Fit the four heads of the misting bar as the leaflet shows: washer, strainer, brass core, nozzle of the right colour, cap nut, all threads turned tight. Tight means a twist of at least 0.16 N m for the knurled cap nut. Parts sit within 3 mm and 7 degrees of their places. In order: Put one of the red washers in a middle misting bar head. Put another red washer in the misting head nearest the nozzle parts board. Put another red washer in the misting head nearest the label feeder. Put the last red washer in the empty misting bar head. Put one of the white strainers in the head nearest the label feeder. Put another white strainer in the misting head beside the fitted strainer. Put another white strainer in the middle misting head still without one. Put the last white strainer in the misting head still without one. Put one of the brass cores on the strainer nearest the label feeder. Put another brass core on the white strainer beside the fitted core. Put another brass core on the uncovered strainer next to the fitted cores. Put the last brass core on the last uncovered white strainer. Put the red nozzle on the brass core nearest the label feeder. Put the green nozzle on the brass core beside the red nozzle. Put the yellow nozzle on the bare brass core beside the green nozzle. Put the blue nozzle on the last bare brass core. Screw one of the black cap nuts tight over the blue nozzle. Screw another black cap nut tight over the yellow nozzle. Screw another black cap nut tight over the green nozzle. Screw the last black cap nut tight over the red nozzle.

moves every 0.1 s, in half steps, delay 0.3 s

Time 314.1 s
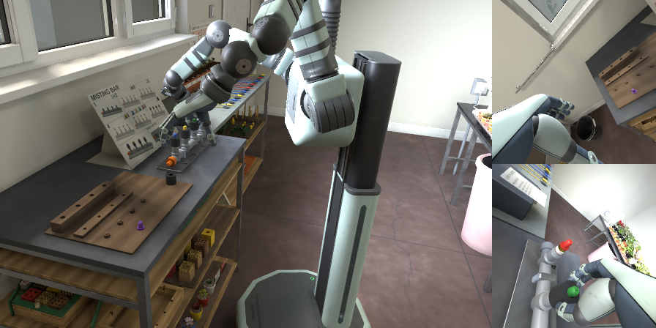C525 R454636630500600501585500553028t513519604i520560606m505559605r491536547e483544596 L474579441500600499600500505080t513510603i518411604m503411605r489410602e529502491

Rt502508499i499494499m500495498
hold
hold
R500496498500498500500t501505499i500496499m500497499
R502496498500496500500t500501500i500499500m500499500
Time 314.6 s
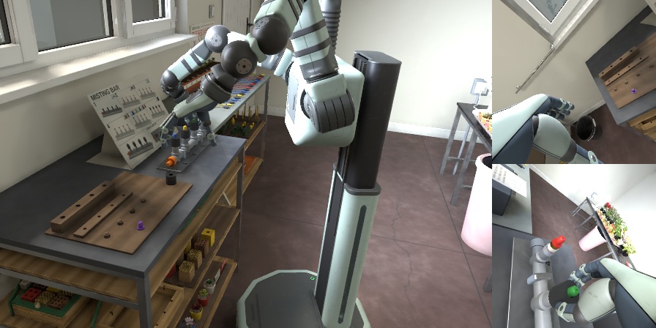C525 R454636630500600500592500540029t513518604i520560606m505559605r491536547e482548598 L475579441500600499600500505080t513510603i518411604m503411605r489410602e529502491

Rt500499500i500501500m500501500
hold
Rt500499500i500501500
R502498498500498500500t500499500m500501500
R502500498500492500500t500496500i499503500m500504500
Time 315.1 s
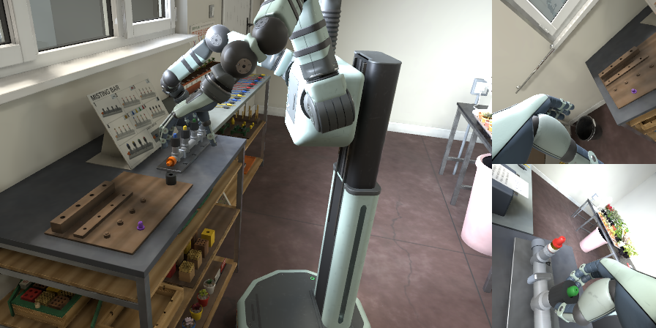C525 R454636630500600500591500542031t513517605i520561606m505560605r491536547e482548597 L474579441500600499600500505080t513510603i518411604m503411605r489410602e529502491

R502500500500484500500t500494500i499508499m500507500r500499503
R502498500500464500500t500495500r500498505
R504498500500440500500i500503500m501503500r500498506
R504498498500418500500r500499505
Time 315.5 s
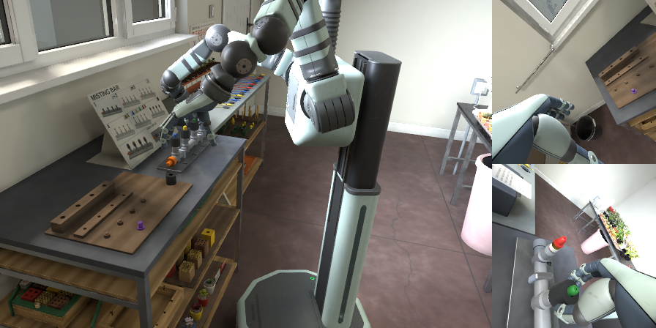C525 R454636630500600500589500546036t513515605i520564606m505563605r491536547e482547597 L474579441500600499600500505080t513510603i518411604m503411605r489410602e529502491

R504498498500402500500
R502498498500396500500r500500502
R502498498498396500500
R502498500498396502500
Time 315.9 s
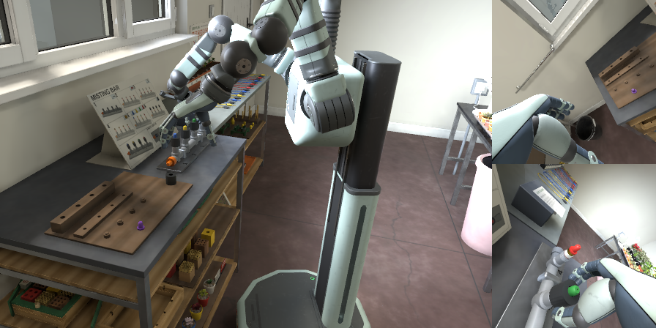C525 R454636630500600500555500584045t513511605i519568606m505568605r491534554e484540594 L474579441500600499600500505080t513510603i518411604m503411605r489410602e529502491

R502498502498394502500
R502498502500396502500
R500500500500400502500
R500500500500406500500e529484568
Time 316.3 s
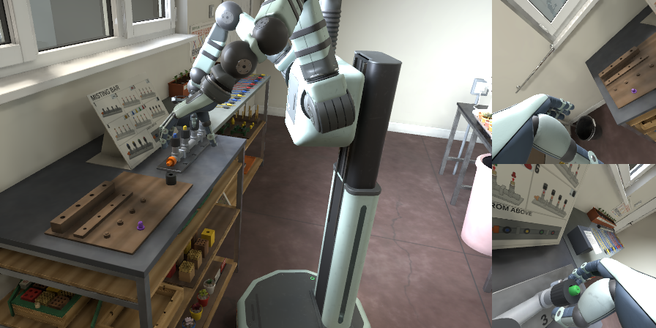C525 R454636630500600500477500597045t513511605i519568606m506568605r491534555e490529592 L474579441500600499600500505080t513510603i518411604m503411605r489410602e529502491

R500498502500412500500e530492572
R500498502500414502500
R500498502498412502500
R500498502498410500500
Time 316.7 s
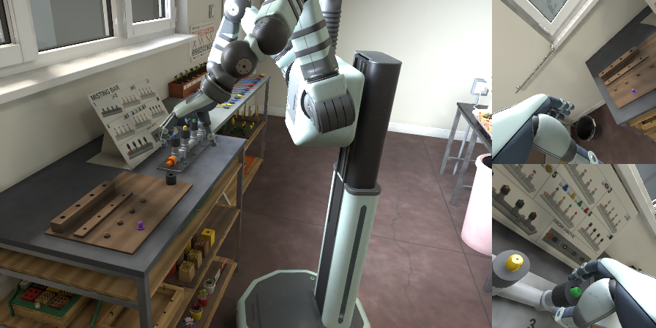C525 R455636630501600500417500556045t513511605i519568606m506568605r491534555e496523604 L474579441500600499600500505080t513510603i518411604m503411605r489410602e529502491

R502498502500404500500
R500498500500396500500
R500500500500394500500
R502500500500394500500
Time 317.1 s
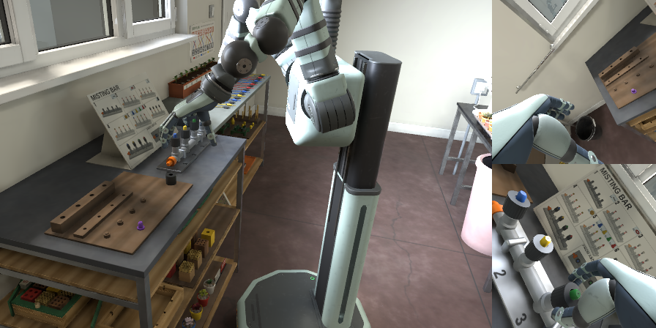C525 R454636630500600500400500492045t513511605i519568606m506568605r491534555e504525621 L475579441500600499600500505080t513510603i518411604m503411605r489410602e528502491

R504498500500394500500
R504498500500394500500
R504500500500394498500
R504500498500394498500
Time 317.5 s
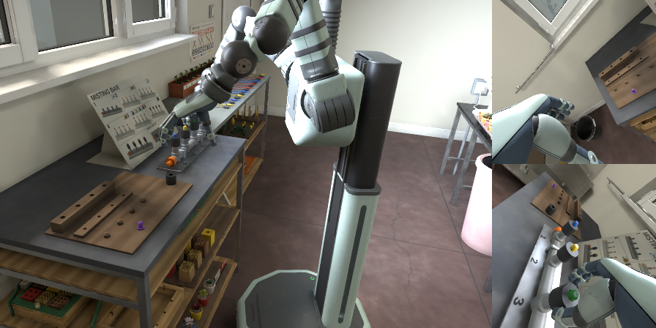C525 R454636630500600501437500422045t513511605i519568606m506568605r491534555e503534630 L474579441500600499600500505080t513510603i518411604m503411605r489410602e528502491

R504498498500394498500
R502498500500398498500
R504498502500414500500
R504498500500436500500
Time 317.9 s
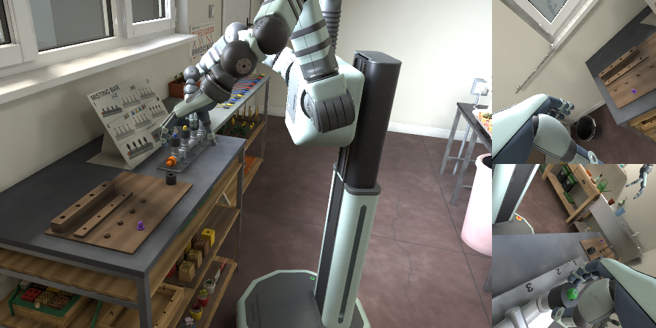C525 R454636630500600500514500401045t513511605i519568606m506568605r491534555e497548632 L474579441500600499600500505080t513510603i518411604m503411605r489410602e529502491

R504496496500462500500
hold
hold
hold
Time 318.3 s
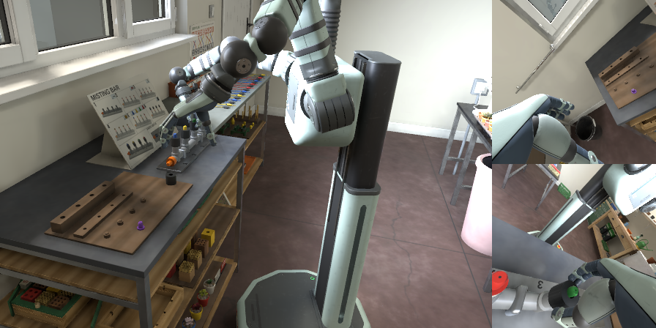C525 R454636630499600500567500426045t513511605i519568606m506568605r491534555e493561631 L474579441500600499600500505080t513510603i518411604m503411605r489410602e529502491

R502498498502504500500t500503500i501497500m500496500
R502498498500506500500t500507500i501493500m500493500
R504498498500508500500t500510500i500490500m500490500
R504498500500514500500t500510500i500494500m500495500
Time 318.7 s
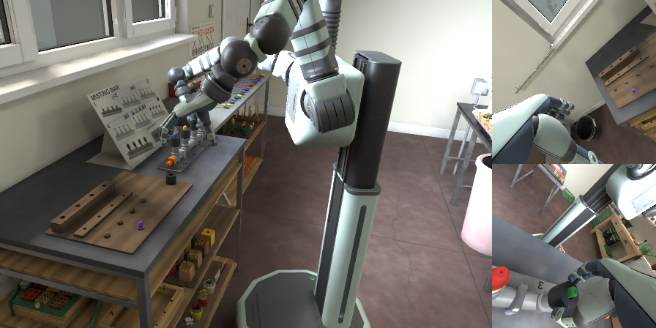C525 R454636630500600500568500427044t513511605i519568606m506568605r491534555e492561630 L474579441500600499600500505080t513510603i518411604m503411605r489410602e529502491

R504498498500524500500t500499500i500494500m500494500
R504498498500538500500t501503499i500497499m500499499
R504498498500558500500t502509498i499494498m500496498r500500498
R504498496500576500500t503516497i499494498m499495498
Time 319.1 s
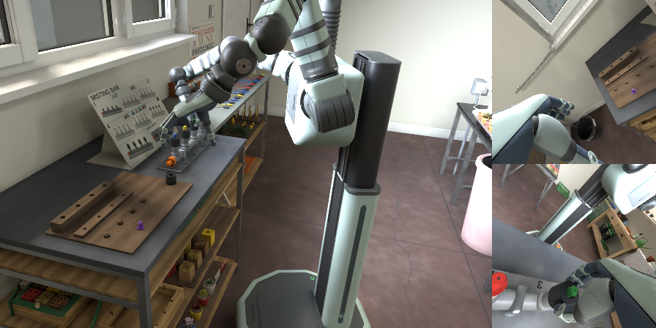C525 R454636630500600500561500421030t512517605i520560606m506559606r491534555e493561631 L474579441500600499600500505080t513510603i518411604m503411605r489410602e529502491

R504498496500592500500r500500498e517432493
R504496496500606500500t504517497i499493499m500495499r500500498
R504496496502612502500r500500498
R504498496502612500500t504516496r500500498
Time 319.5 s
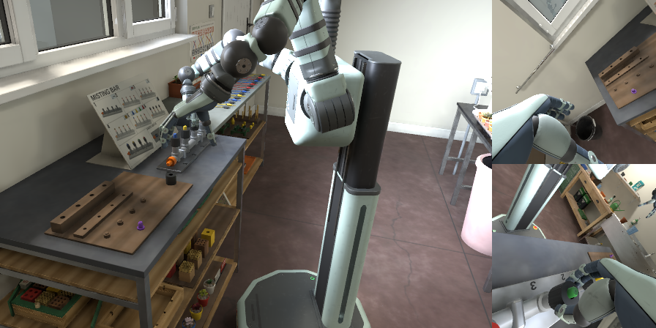C525 R454636630500600500517500401028t511516605i520558605m505557605r491534553e495554632 L474579441500600499600500505080t513510603i518411604m503411605r489410602e529502491

R504498496500612500500r500500498
R504498496500612500500
R504498496500612500500i499493498m499494498r500500498
R504498494500610500500
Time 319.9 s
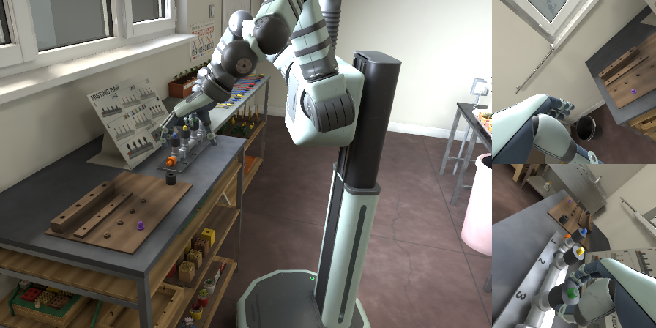C525 R454636630500600500438500422028t511517605i520558606m506558605r491534551e500538630 L474579441500600499600500505080t513510603i518411604m503411605r489410602e529502491

R504498494502602500500t505515497r500501498
R504496494502592500500
R503496492500588500500
R503498492500586500500i499491498r500501499
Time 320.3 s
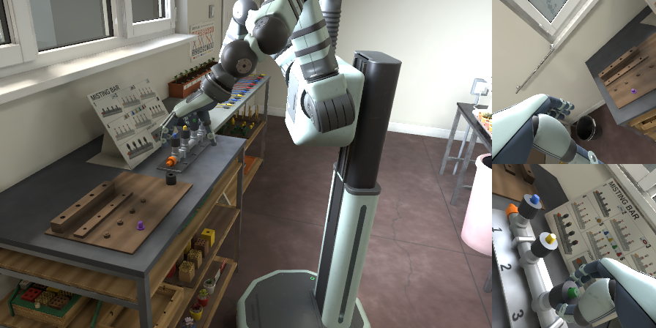C525 R454636631500600500400500495028t511518604i520558606m505558605r491534549e504527623 L474579441500600499600500505080t513510603i518411604m503411605r489410602e528502491

R501498492500586500500
R501498492500592498500
R501498492500598498500
R500498494502604500500
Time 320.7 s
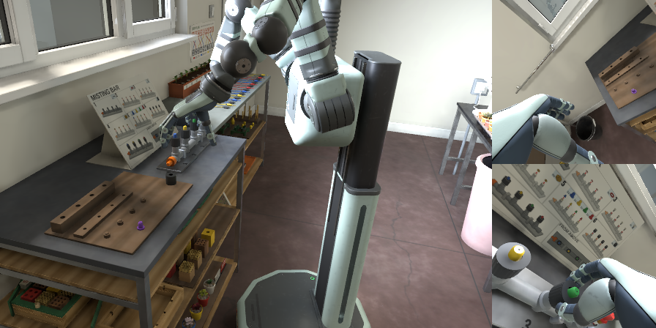C525 R454636631500600500419500558028t512519604i520559606m505559605r491536548e497523606 L474579441500600499600500505080t513510603i518411604m503411605r489410602e528502491

R500498494502610500500
R500496494502612500500
R500498496500612500500
R500498496500612500500
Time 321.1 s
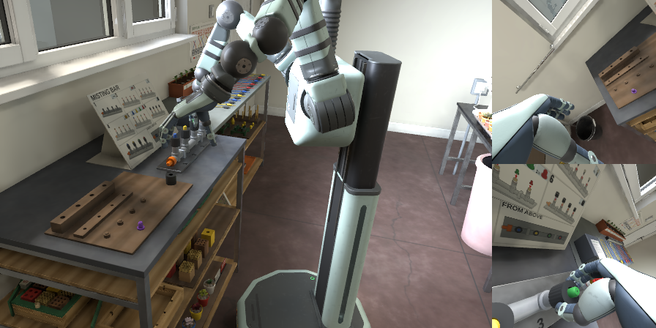C525 R455636631500600500481500598028t512518604i520559606m505559605r491536547e491528591 L474579441500600499600500505080t513510603i518411604m503411605r489410602e529502491

R500496496500612500500
R500496496500598500500
R500498498500578500500
R500496498500548502500
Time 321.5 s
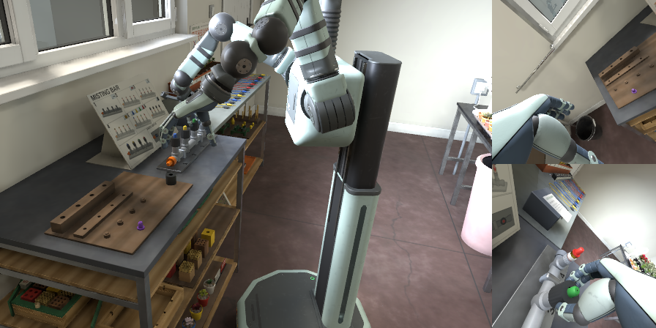C525 R455636630500600501562499579028t512518604i520559606m505559605r491536547e485538592 L474579441500600499600500505080t513510603i518411604m503411605r489410602e529502491

R502496496498520502500
hold
R500496498
R500496498500500500500
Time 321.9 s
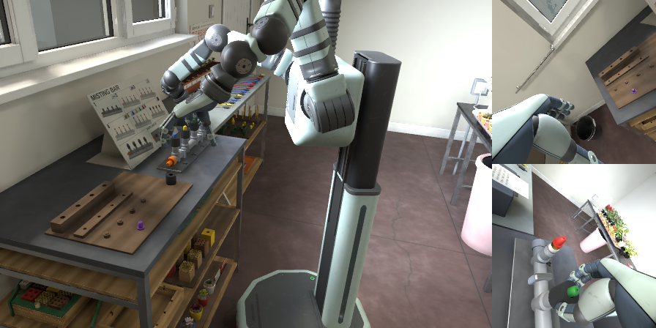C525 R454636630500600501591500541028t512518604i520559606m505559605r491536547e482547597 L474579441500600499600500505080t513510603i518411604m503411605r489410602e529502491

Rt503512498
R500496498500498500500t501506499i499496499m500497499
R500496498500496500500t500499500i500501500m500501500
R500496498500496500500
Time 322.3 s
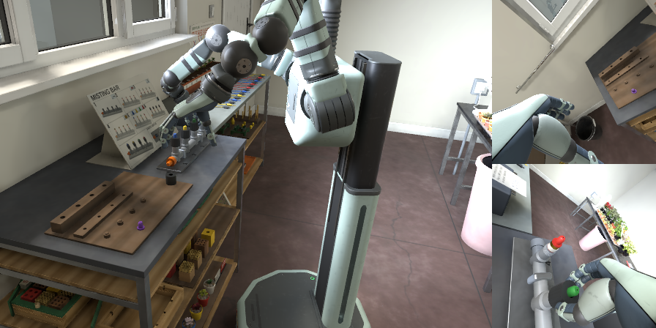C525 R454636630500600500592500540028t513518604i520559606m505559605r491536547e482547597 L474579441500600499600500505080t513510603i518411604m503411605r489410602e529502491

Rt500499500
R502498498t500499500i500500499m500501500
Rt500498500i500501500m500501500
R502500500500496500500t500495500i500506500m500506500r500499501
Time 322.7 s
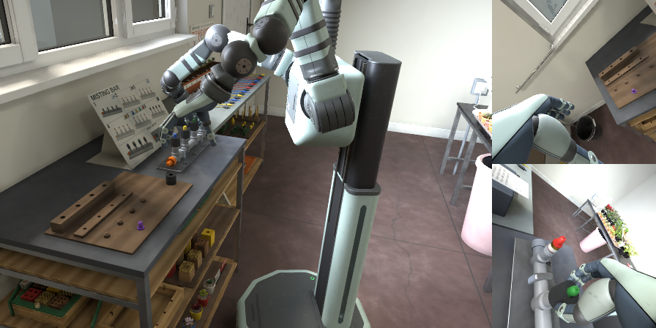C525 R454636630500600501591500542031t512517605i520561606m505561606r491536547e482547597 L474579441500600499600500505080t513510603i518411604m503411605r489410602e529502491

R502500500500488500500t500494500i499508500m500507500r500499504
R504498498498470500500i500506500
R504498498498448500500i500502500r500499505
R504498498500424500500i500499500m501500500r500499504
R502498498500406500500r500499504
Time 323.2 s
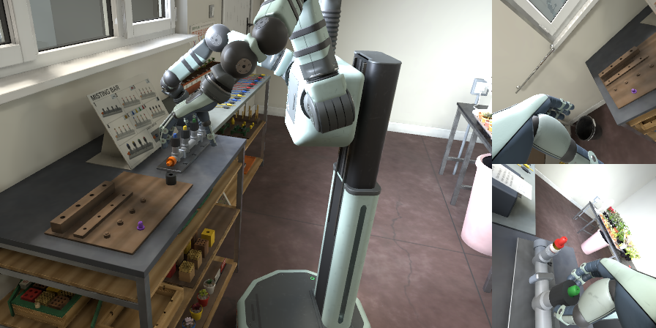C525 R454636630500600501589500546040t512513605i520566606m505566606r491535549e482547596 L474579441500600499600500505080t513510603i518411604m503411605r489410602e529502491

R502498500500396500500
R502498500500396502500
R502498500498394502500e525458486
R502498500498396500500
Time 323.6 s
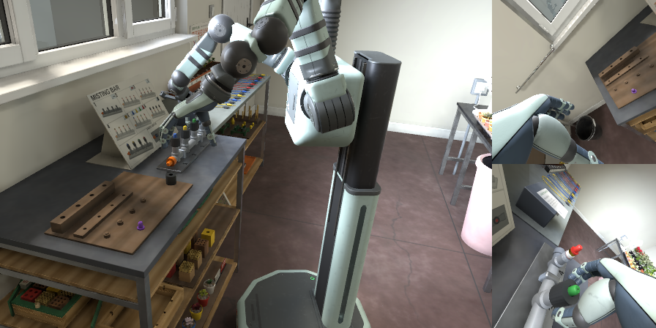C525 R454636630500600500551500586045t512511605i520568606m505568606r491534554e485537592 L474579441500600499600500505080t513510603i518411604m503411605r489410602e529502491

R502498500500396500500
R500498500500398502500
R500498500500404502500
R502498502500410502500
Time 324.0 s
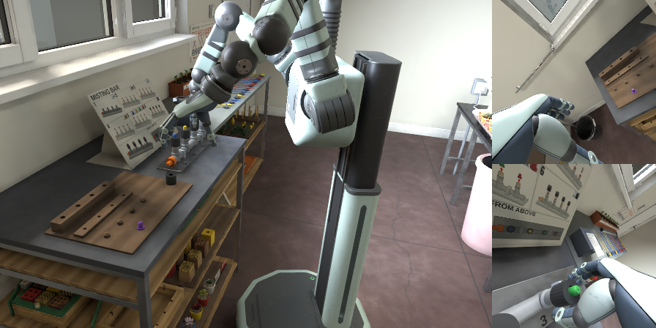C525 R455636630501600500473500596045t512510605i520568606m506568606r491534555e491528590 L475579441500600499600500505080t513510603i518411604m503411605r489410602e529502491

R502500502498414500500
R500500502498414500500
R500498502500412500500
R500498502500406500500
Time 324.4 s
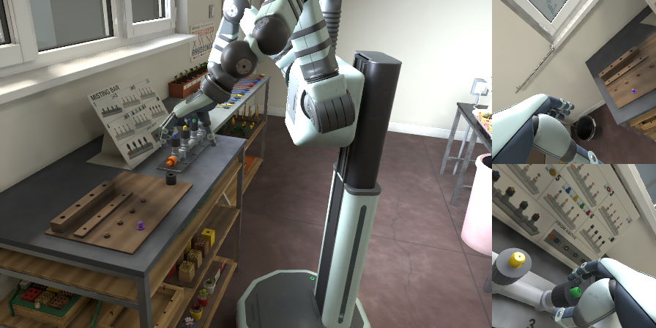C525 R455636630500600501415500553045t512510605i520568606m506568606r491534555e497523604 L474579441500600499600500505080t513510603i518411604m503411605r489410602e529502491

R500500500498398500500
R502500500498394500500
R502498500500392500500
R502498500500392500500
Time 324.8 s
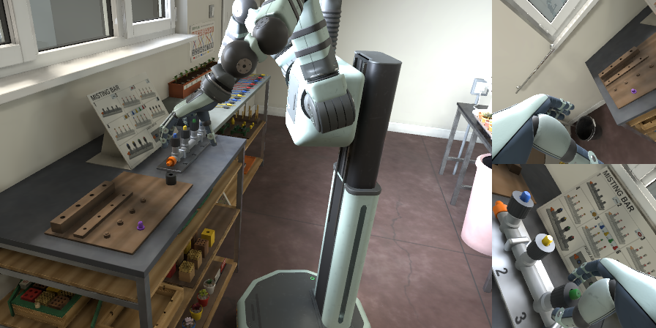C525 R454636630500600501401500488045t512510605i520568606m506568606r491534555e503526622 L475579441500600499600500505080t513510603i518411604m503411605r489410602e529502491

R502498500498394500500
R504500500500396500500
R504500498500396500500
R504498498500394498500
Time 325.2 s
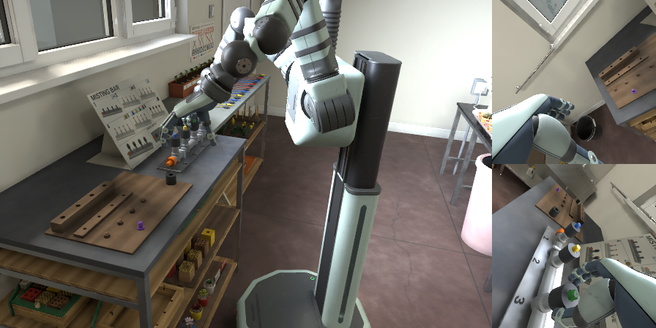C525 R454636630500600501441500419045t512510605i520568606m506568606r491534555e501536629 L474579441500600499600500505080t513510603i518411604m503411605r489410602e529502491

R504498500500396498500
R504498500500410500500
R504498502500426500500
R504498498502454500500
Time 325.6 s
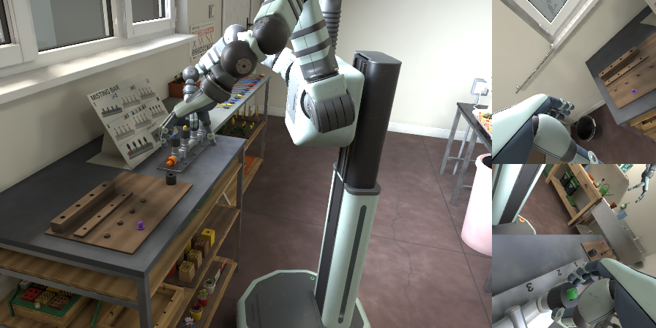C525 R454636630500600500519500402045t512510605i520568606m506568606r491534555e495552632 L474579441500600499600500505080t513510603i518411604m503411605r489410602e529502491

R504498496502482500500
hold
hold
R502498500500504500500t500501500m500498500
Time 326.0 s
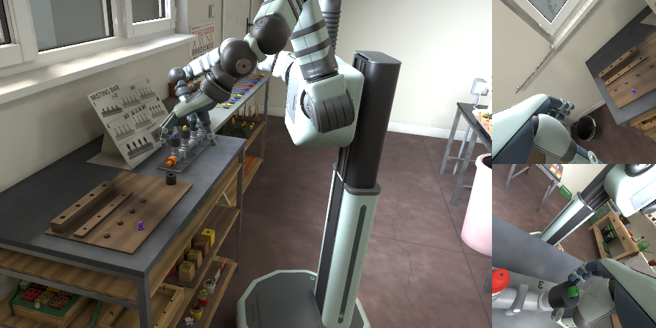C525 R454636630499600500568500426045t512510605i520568606m506568606r491534555e492562631 L474579441500600499600500505080t513510603i518411604m503411605r489410602e529502491

R502498498500506500500t500504500i500496500m500495500
R504498498500508500500t500508500i500492500m500492500
R504498498500514500500t500510500i500490500
R504498498500526500500t500507500i500494500m500494500
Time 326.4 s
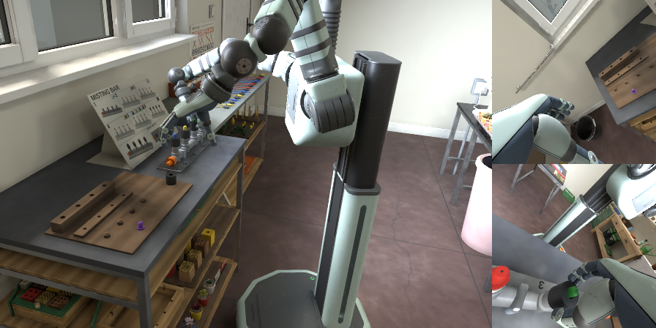C525 R454636630500600500568500427044t512511605i520568606m506567606r491534555e492562630 L474579441500600499600500505080t513510603i518411604m503411605r489410602e529502491

R504498498500538500500t501500500i500497500m500497500
R504498498500558500500t502508498i499495498m500496498r500500499
R504498496500576500500t503517496i499491498m499492497r500500497e512450501
R504496496500592500500t503522494i499490497m499491496
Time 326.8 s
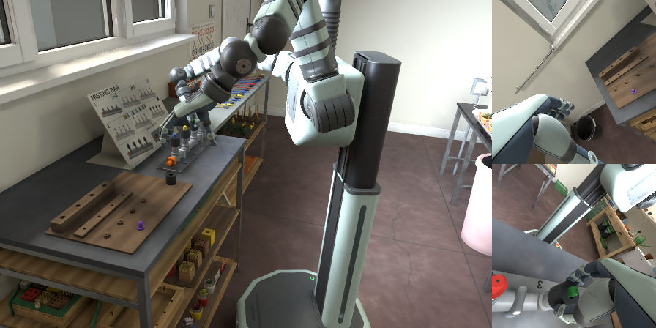C525 R454636630500600500559500419031t512516605i520560606m506559606r491534555e493561632 L474579441500600499600500505080t513510603i518411604m503411605r489410602e529502491

R504496496502604502500t504524493
R504496496502612502500r500500498
R504496496500612500500r500500498
R504496496500612500500m500492497r500500498
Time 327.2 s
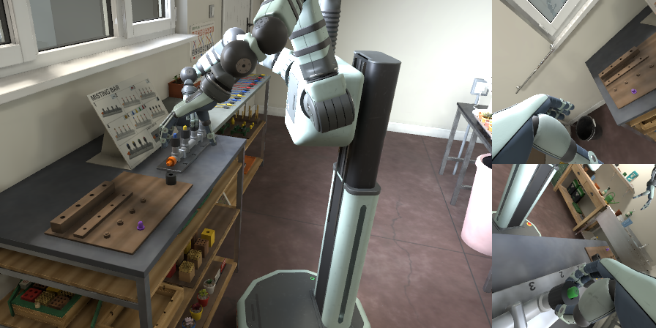C525 R454637630500600500508500400028t511517604i520557605m505557605r491534553e496551632 L474579441500600499600500505080t513510603i518411604m503411605r489410602e529502491

R504496496500612500500t506522494i498490497m500491497r500500498
R504496494500610500500
R504496494502610500500r500501498
R504496494502602500500
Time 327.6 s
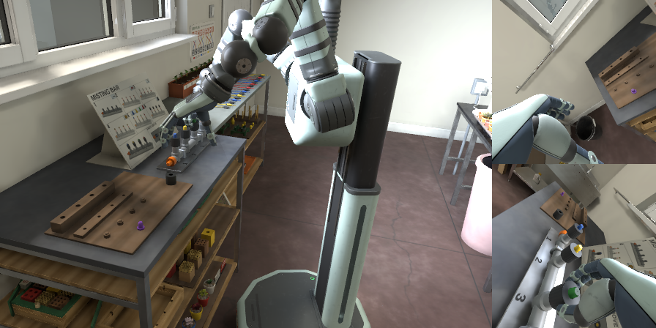C525 R454637630500600500430500429027t510518604i520558605m505558605r491534551e501535628 L474579441500600499600500505080t513510603i518411604m503411605r489410602e529502491

R504496494500592500500
R504496494500588500500t506521494m500490496r500501498
R503496492500586500500
R501496492502586500500
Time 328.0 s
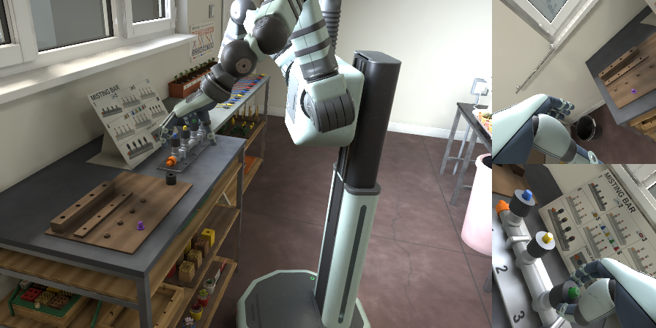C525 R454637631500600500400500503027t510519604i520559605m505558605r491535549e501525618 L474579441500600499600500505080t513510603i518411604m503411605r489410602e528502491

R501496492502592498500
R501496492500598500500
R500496494500604500500
R500496494502610500500
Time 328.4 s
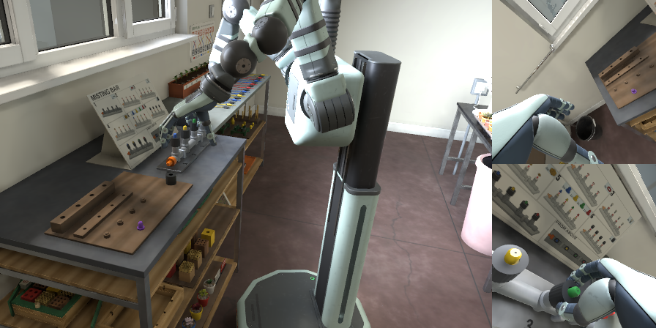C525 R454637631500600500423500564027t512519604i520559605m505558605r491536547e495524600 L474579441500600499600500505080t513510603i518411604m503411605r489410602e529502491

R500496494502610500500
R500496496500612500500
R500496496500604500500
R502496496500592500500
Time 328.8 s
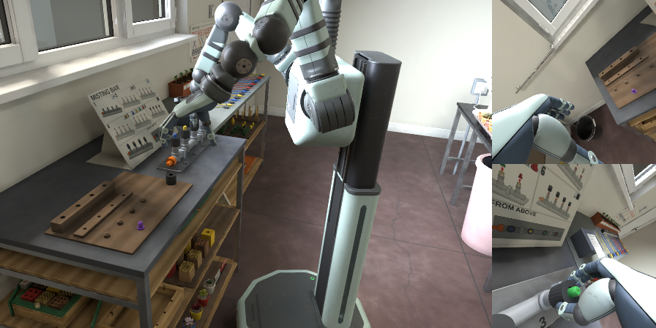C525 R455637631500600500491500600027t512519604i520559605m505558605r491536547e489530588 L475579441500600499600500505080t513510603i518411604m503411605r489410602e529502491

R504496496500580500500t511519495i498488497m499487496r500501500
R504494496500568500500
R502494496500554500500t515519495m499488496
R498496498500544500500
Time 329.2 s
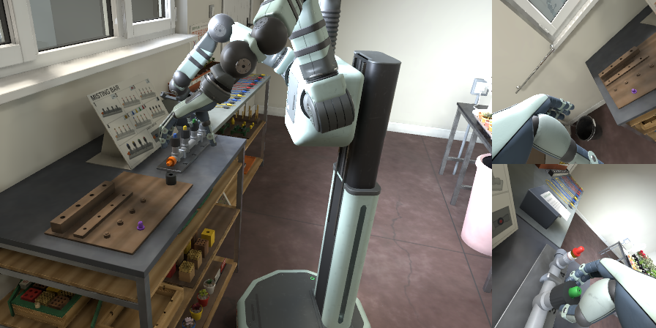C525 R454637630499600501563500578027t506520603i520558605m506560605r491536547e484539592 L474579441500600499600500505080t513510603i518411604m503411605r489410602e529502491

R496496500500528502500t517518495m499492497
hold
Rt517516496m500494498
hold
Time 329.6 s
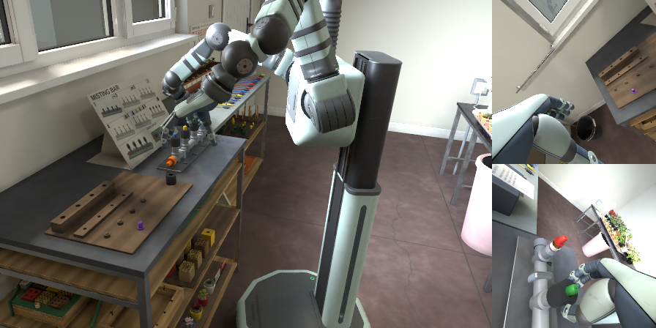C525 R455637629501600500590499544023t505522603i521559605m505555604r491536547e482547596 L475579441500600499600500505080t513510603i518411604m503411605r489410602e529502491

Rt515515496
R498496504500512500500m500494498
R498498504500528500500t514515496
R498498502500536502500t514515496i496488496
R500498502500536502500
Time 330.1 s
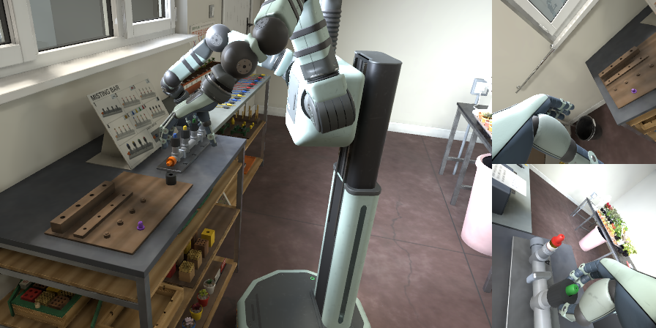C525 R455637629500600501592500540025t508521604i521559606m505557605r491536547e482547597 L475579441500600499600500505080t513510603i518411604m503411605r489410602e529502491

R500498502500526500500t515516495i496486496m499492497
Rt516519494m499492496
hold
R500498506500502502500t516519494i498485496m500493497
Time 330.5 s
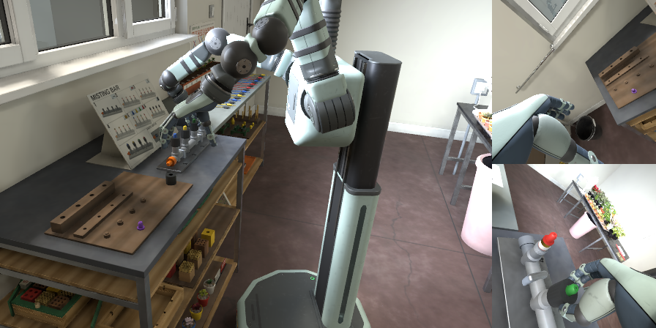C525 R455637629500600500598500518025t508521604i519559605m505557605r491537547e481551600 L475579441500600499600500505080t513510603i518411604m503411605r489410602e529502491

Rm501494498
Rt512517495i498486496m501495499
R499498508500498502500t507508499i499494499m500498500
Rt500499500i500501500m499500500
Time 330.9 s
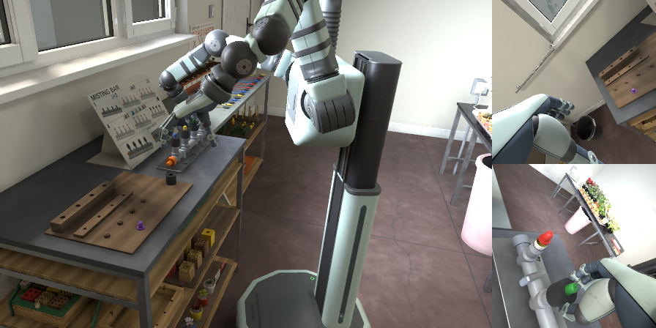C525 R455637629500600500599500513023t508522603i519560605m504555604r491537547e481552600 L474579441500600499600500505080t513510603i518411604m503411605r489410602e529502491

R501498508500498500500m499500499
R500498506t501499500i500501500m500501499
hold
Rt502499500i500502500m501501500
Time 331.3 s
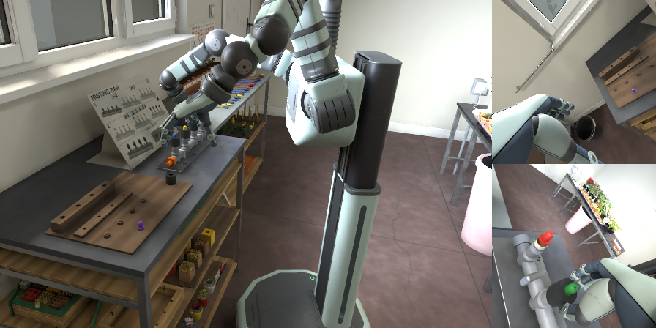C525 R454637629500600500599500514025t507521604i519561605m504556605r491537547e481552600 L475579441500600499600500505080t513510603i518411604m503411605r489410602e529502491

R502498502500498502500t503494500i500505500m501505500r500499501
R502500502t506489500i500509499m501511500r500499504
Rt505489501i500507500m501513501r500499504
Rt503494501i500503500m501507501r500499505
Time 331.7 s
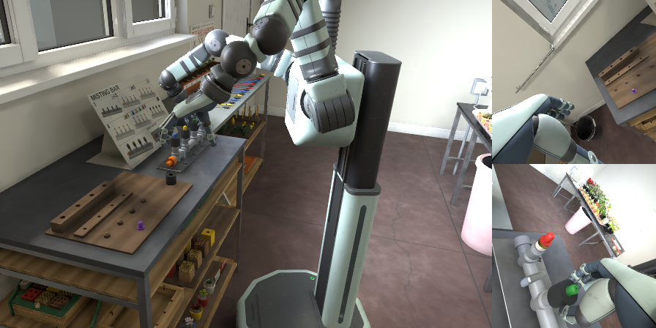C525 R454636630500600500599500514029t506519604i519562606m504559604r491537547e481552600 L474579441500600499600500504080t513510603i518411604m503411605r489410602e529502491

Rr500499504
R502494498t501500500i500501500m500501500r500499504
R502484500t501497500i500504500m500503500
R504468498500498500500
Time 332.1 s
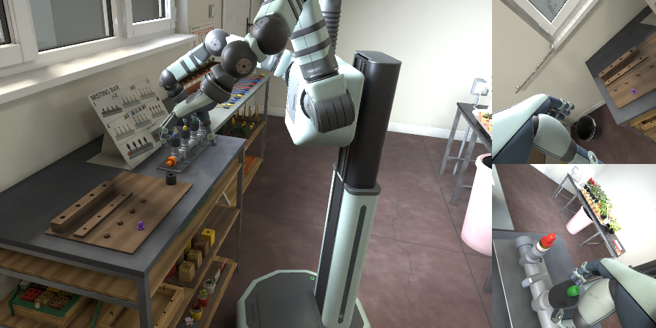C525 R454637630500600500599500515050t512508604i519570605m505571605r491535551e481552600 L474579441500600499600500505080t513510603i518411604m503411605r489410602e529502491

R504446496500492500500
R501428488500478500500t500499500r500500501
R498422472500448500500
R497426458500422500500
